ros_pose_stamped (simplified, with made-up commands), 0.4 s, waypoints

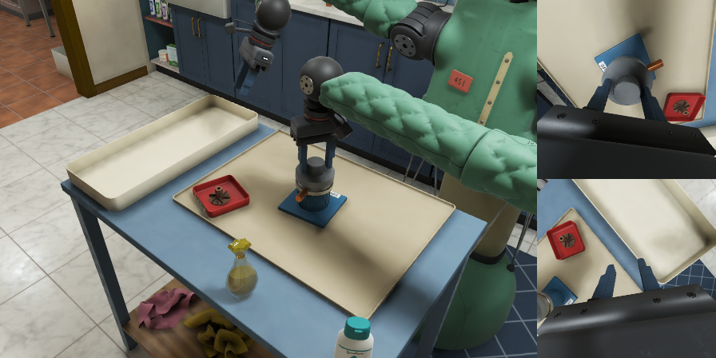R 599 -416 186, 42 -14 -90, -30 -95 0, 39. L 631 -94 126, 0 0 -100, 93 -38 0, 51. Camera 1229 475 715, -50 -62 -61, -77 63 -1
right_pose: {position: {x: 0.5994, y: -0.4165, z: 0.1856}, orientation: {x: 0.962, y: -0.150, z: 0.226, w: 0.036}}
right_gripper: {position: 0.0392}
left_pose: {position: {x: 0.6311, y: -0.0942, z: 0.1257}, orientation: {x: -0.831, y: -0.557, z: 0.001, w: 0.001}}
left_gripper: {position: 0.0515}

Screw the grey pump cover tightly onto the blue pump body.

right_pose: {position: {x: 0.5992, y: -0.4164, z: 0.1857}, orientation: {x: 0.962, y: -0.150, z: 0.226, w: 0.036}}
left_pose: {position: {x: 0.6315, y: -0.0948, z: 0.1258}, orientation: {x: -0.833, y: -0.554, z: 0.001, w: 0.002}}
left_gripper: {position: 0.0011}
